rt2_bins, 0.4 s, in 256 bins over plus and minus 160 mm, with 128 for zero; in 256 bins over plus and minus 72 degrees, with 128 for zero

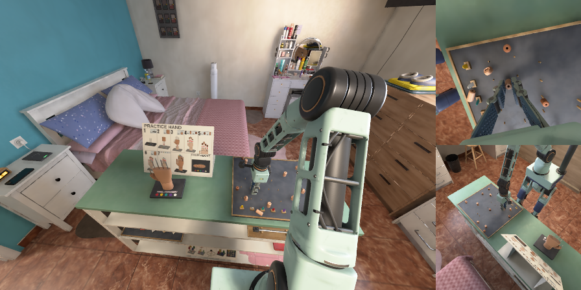R 464 -10 862, 1 0 -100, 100 6 1, 17. Base. Camera 4 142 1543, 76 6 -65, 8 -100 0

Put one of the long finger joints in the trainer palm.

0 128 128 133 128 128 128 234 128 128 128
